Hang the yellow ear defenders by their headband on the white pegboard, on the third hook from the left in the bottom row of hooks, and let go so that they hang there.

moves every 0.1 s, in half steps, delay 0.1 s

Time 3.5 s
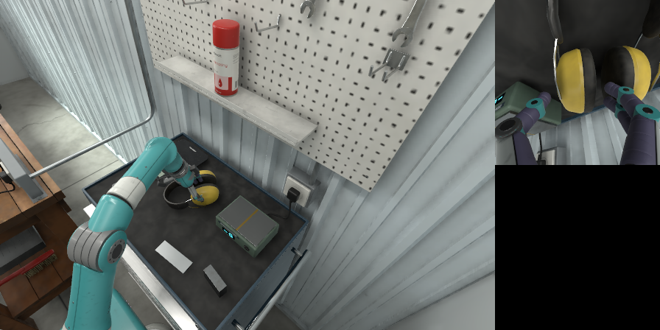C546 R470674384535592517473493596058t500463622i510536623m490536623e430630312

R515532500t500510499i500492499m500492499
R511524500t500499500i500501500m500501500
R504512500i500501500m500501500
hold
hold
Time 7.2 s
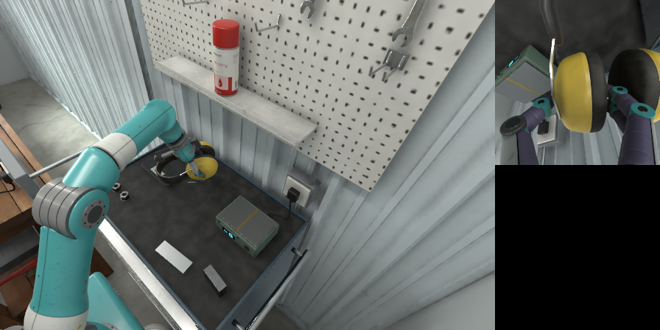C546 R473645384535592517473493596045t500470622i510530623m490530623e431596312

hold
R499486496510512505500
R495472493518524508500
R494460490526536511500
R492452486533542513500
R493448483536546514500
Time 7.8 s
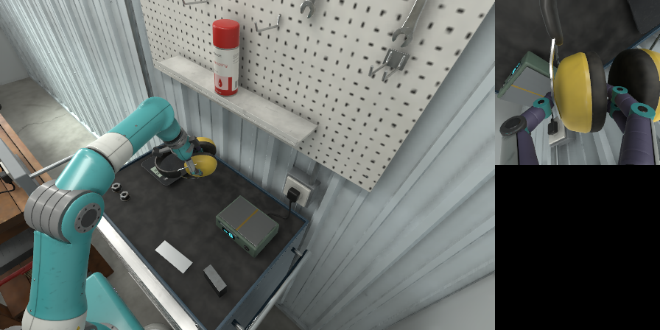C546 R472639383534591523494477597045t500470622i510530623m490530623e430592307

R493446481536546514500
R493446481537546513500
R493446481539546512500
R494446479539544512500
R496446480540542514500
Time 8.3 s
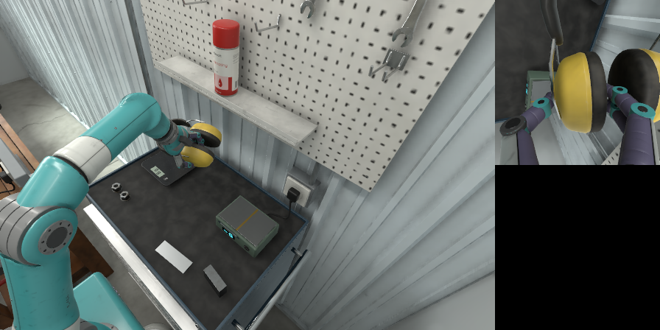C546 R470626379536585538533451581045t500470622i510530623m490530623e426587296

R498448484543540515500
R499448486543538517500
R501446487544538519500
R505444490544536519500
R509444496547532520500
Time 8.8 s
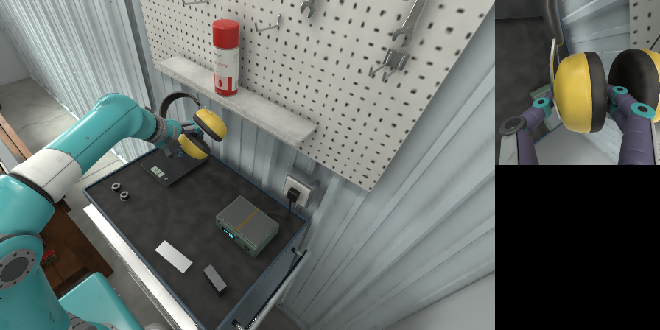C546 R470610375542571556567434534045t500470622i510530623m490530623e421583282

R513444499547532520500
R518440502547530522500
R523438504549528521500
R529438508549528521500
R534436510550526523500
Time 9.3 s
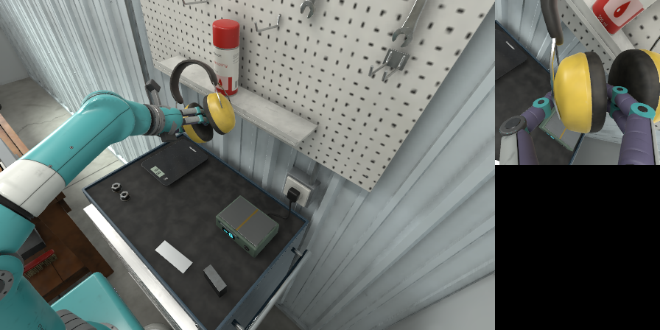C546 R475594375548552571582446484045t500470622i510530623m490530623e420583278

R538436515550524523500
R543436515548524524500
R545438517548524524500
R543446517547522522500
R536456514540516519500
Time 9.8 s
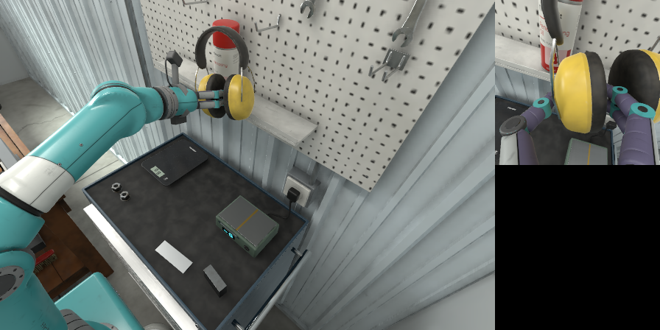C546 R486577380556530578583481448045t500470622i510530623m490530623e424583283

R527468509529512514500
R515482505516506507500
hold
hold
hold
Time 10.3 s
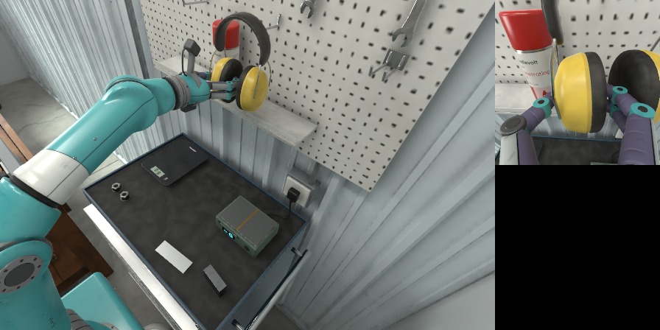C546 R491571382559521578580499440045t500470622i510530623m490530623e425584285

R513498512499500498500
R529496530500500496500
R540498542
R541500544
R536502537
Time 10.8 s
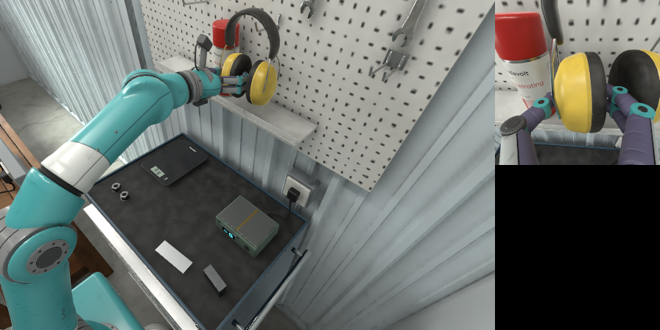C546 R498571389559520578580497440045t500470622i510530623m490530623e432587295

R529508530
R519520521
R511530513
R507530506
R503524501
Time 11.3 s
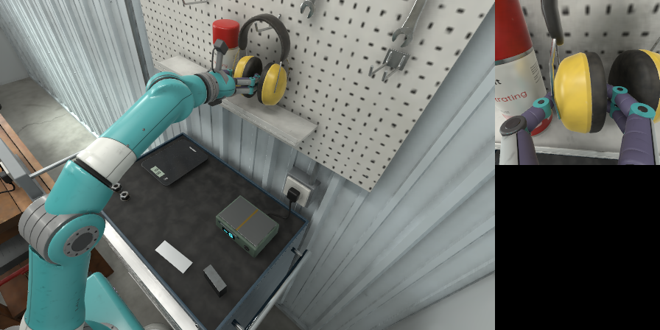C546 R503577395559520578580497440045t500470622i510530623m490530623e435590300

R499512498
hold
hold
R500500500
Rt500517496i500487498m500488498
Rt500506499i500496499m500496499
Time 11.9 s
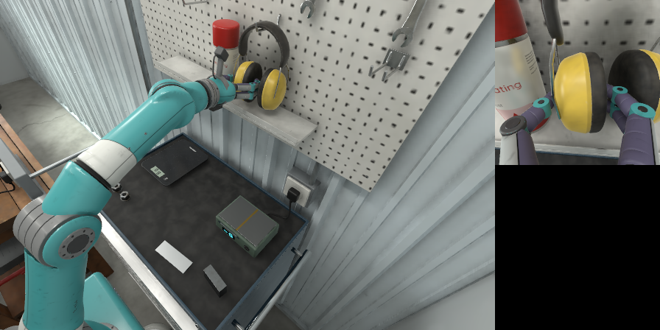C546 R503579395559520578580497440045t500470622i510530623m490530623e435589299

Rt500499500i500501500m500501500
Rt500498500i500502500m500502500
Rt500497500i500503500m500503500
R500500500t500497500i500503500m500503500
Rm500503500
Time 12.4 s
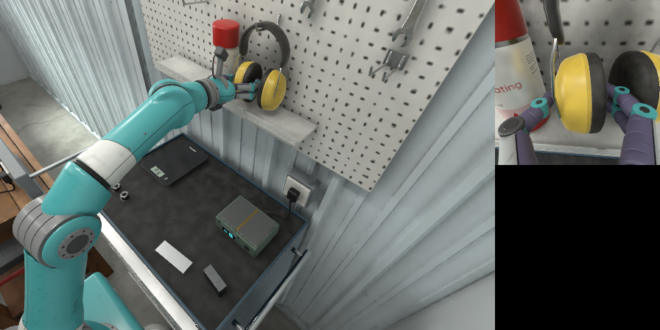C546 R503578395559520578580497440052t500467622i510533623m490533623e435589299

hold
R499500498t500499500m500501500
R494500490
R489500477
R482500464
